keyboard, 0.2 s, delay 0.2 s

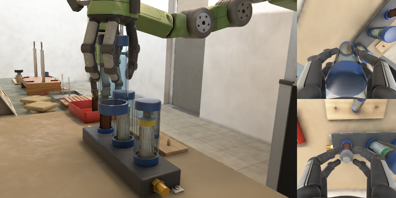R -118 154 743, 1 100 0, 53 0 -85, 32, tips 19 -24 146, 18 24 146, -18 24 147, -18 -24 147. L -63 56 482, 0 100 0, 37 0 93, 36, tips 18 26 145, 18 -26 146, -18 -26 146, -18 27 146. Base. Camera 300, 1 21 98, 100 -3 0

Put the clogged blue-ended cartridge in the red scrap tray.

R> x23 thumb 0 3 0 index 0 -4 0 middle 0 -3 0 ring 0 1 0 L> x15 index 0 0 -1 middle 0 1 -1 ring 0 0 -1
